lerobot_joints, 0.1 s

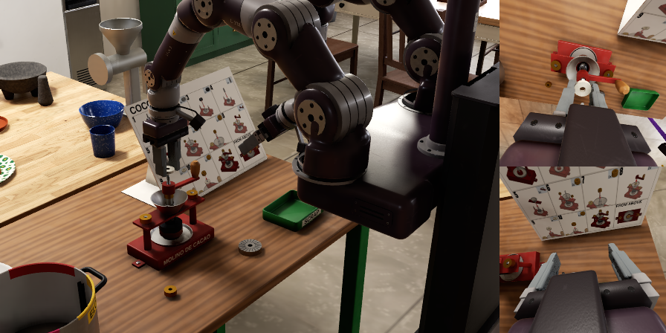R joints -3 39 43 100 0 -47 0, 508 -163 1040, 71 4 -70, 5 -100 -1, 94. L joints -6 45 25 72 0 38 5, 528 136 1075, 0 0 -100, -1 -100 0, 31. Torso joints 935. Base. Camera -499 1088 1786, 57 -69 -45, -77 -64 0
{"right_j1.pos": -3.4, "right_j2.pos": 38.8, "right_j3.pos": 43.2, "right_j4.pos": 99.7, "right_j5.pos": 0.3, "right_j6.pos": -47.2, "right_j7.pos": 0.4, "right_grip.pos": 100, "left_j1.pos": -6.5, "left_j2.pos": 45.0, "left_j3.pos": 25.3, "left_j4.pos": 71.6, "left_j5.pos": 0.2, "left_j6.pos": 37.9, "left_j7.pos": 5.5, "left_grip.pos": 33, "t1.pos": 934.8, "forward.pos": 0.0, "left.pos": 0.0, "turn_left.pos": 0.0}

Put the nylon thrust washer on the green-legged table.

{"right_j1.pos": -3.4, "right_j2.pos": 38.8, "right_j3.pos": 43.3, "right_j4.pos": 99.8, "right_j5.pos": 0.3, "right_j6.pos": -47.3, "right_j7.pos": 0.4, "right_grip.pos": 100, "left_j1.pos": -6.6, "left_j2.pos": 43.7, "left_j3.pos": 26.2, "left_j4.pos": 73.0, "left_j5.pos": 0.2, "left_j6.pos": 36.8, "left_j7.pos": 5.6, "left_grip.pos": 19, "t1.pos": 934.9, "forward.pos": 0.2, "left.pos": 0.2, "turn_left.pos": 0.0}
